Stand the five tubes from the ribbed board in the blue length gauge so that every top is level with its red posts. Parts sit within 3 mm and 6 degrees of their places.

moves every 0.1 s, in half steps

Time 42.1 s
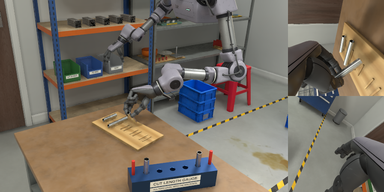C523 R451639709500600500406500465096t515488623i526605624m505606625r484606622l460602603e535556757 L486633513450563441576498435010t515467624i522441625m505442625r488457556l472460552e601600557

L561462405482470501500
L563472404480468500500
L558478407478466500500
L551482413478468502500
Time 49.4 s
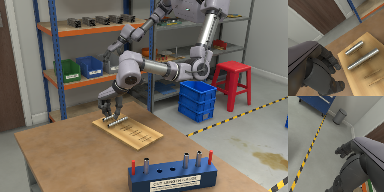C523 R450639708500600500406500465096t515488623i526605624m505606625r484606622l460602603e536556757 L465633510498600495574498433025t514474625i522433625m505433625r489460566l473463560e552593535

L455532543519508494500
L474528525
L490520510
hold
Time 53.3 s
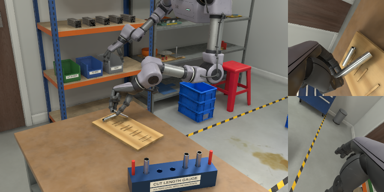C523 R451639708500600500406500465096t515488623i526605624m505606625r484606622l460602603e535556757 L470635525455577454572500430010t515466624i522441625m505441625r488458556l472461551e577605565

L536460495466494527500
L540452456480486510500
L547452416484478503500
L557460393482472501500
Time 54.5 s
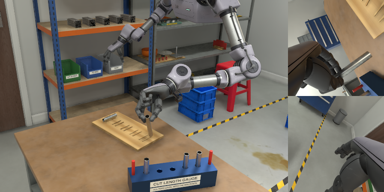C523 R451639708500600500406500465096t515488623i526605624m505606625r484606622l460602603e535556757 L503616469490537408598486483010t515466624i522440625m505441625r488458556l472461551e606590536

L556494375478466502500
L554496376480470502500
L550500387486478501500
L542502402492486500500
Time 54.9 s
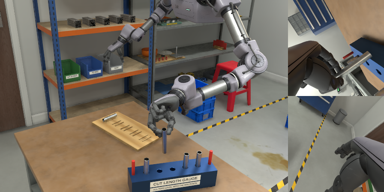C523 R451639708500600500406500465096t515488623i526605624m505606625r484606622l460602603e535556757 L515614444508525403599486505010t515466624i522440625m505441625r488458556l472461551e606583524

L531506427
L520508453t501482494i499510497m500510495r500499500l500499500
L510508478500498500500
hold
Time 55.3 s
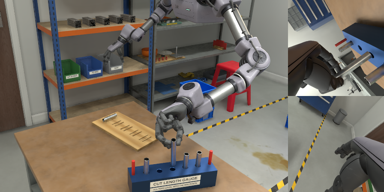C523 R451639708500600500406500465096t515488623i526605624m505606625r484606622l460602603e535556757 L520616433512523403599486508010t515466624i522441625m505441625r488457556l472460551e605579519

hold
hold
L498504492502500498500
L493508487
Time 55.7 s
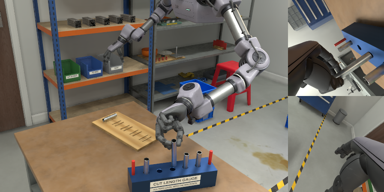C523 R451639708500600500406500465096t515488623i526605624m505606625r484606622l460602603e536556757 L520616432512523404599485508010t515466624i522441625m505441625r488457556l472460551e604579519

L493508485
L494506489
L496504491
L497504493
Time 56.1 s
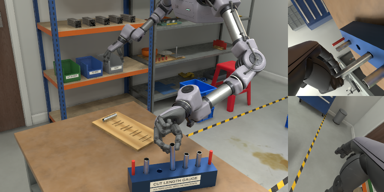C523 R451639708500600500406500465096t515488623i526605624m505606625r484606622l460602603e536556757 L518617430512524404598485509010t515466624i522441625m505441625r488457556l472460551e601581520

L497504494
L497502496
L500502500496502501500
L503504504494502501500
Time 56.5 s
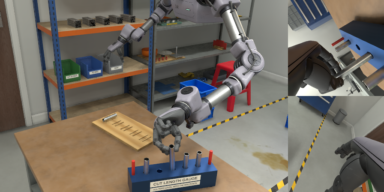C523 R451639708500600500406500465096t515488623i526605624m505606625r484606622l460602603e536556757 L518618429512523403599485508010t515467624i521441625m505441625r488457556l472460551e600581520

L505504503496500501500
hold
L500500500
hold
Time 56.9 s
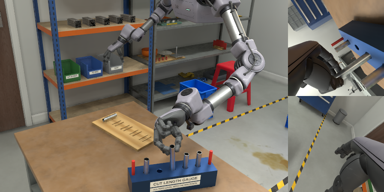C523 R451639708500600500406500465096t515488623i526605624m505606625r484606622l460602603e536556757 L518619429511521403599486508010t515467624i521441625m505441625r488457556l472460551e601581520

L500500502498500502500
L503502506493500503500
L506508511487500507500
L507512515483500507500
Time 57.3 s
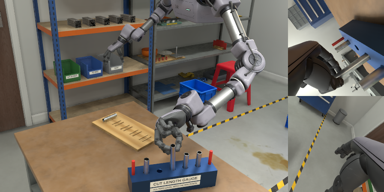C523 R451639708500600500406500465096t515488623i526605624m505606625r484606622l460602603e536556757 L519619431511515402599490510010t515467624i521441625m505442625r488457556l472460551e601582520

L507516515481500508500
L507522513483500507500
L504530511489500506500
L503530506494502503500
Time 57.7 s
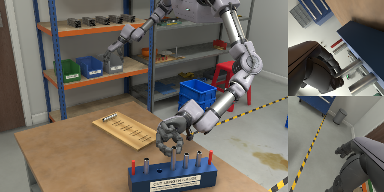C523 R451639708500600500406500465096t515488623i526605624m505606625r484606622l460602603e536556757 L520624434511505401599495510010t515467624i522441625m505442625r488457556l472460551e600584523

L500530502
L500530498500500500500
L500528498
L500520500
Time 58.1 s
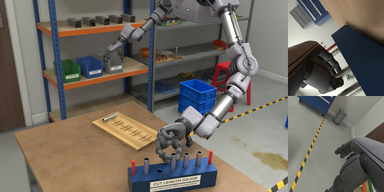C523 R451639708500600500406500465096t515488623i526605624m505606625r484606622l460602603e536556757 L520630433510505401599496510010t515467624i522441625m505442625r488457556l472460551e597586524

L500512500
hold
hold
hold
Lt502486496i499507497m500507497
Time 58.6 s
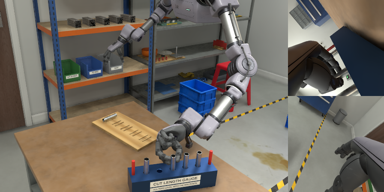C523 R451639708500600500406500465096t515488623i526605624m505606625r484606622l460602603e536556757 L520631433510505401599496510010t515467624i522441625m505442625r488457556l472460551e596587524

Lt501495499i500503499m500502499
L500498502t500501500i500499500m500499500
L501498504
L500496512i500499500m500499500
